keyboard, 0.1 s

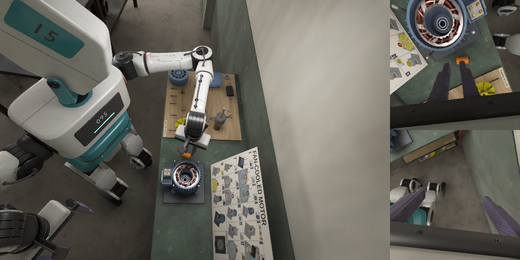R -285 662 7, 0 100 0, -52 0 -86, 128. L 58 840 336, 0 100 0, -94 0 34, 21. Base. Camera 1019, 8 88 46, 100 -9 0

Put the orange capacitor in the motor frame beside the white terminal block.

L> a1 f3 w1 k1 q2
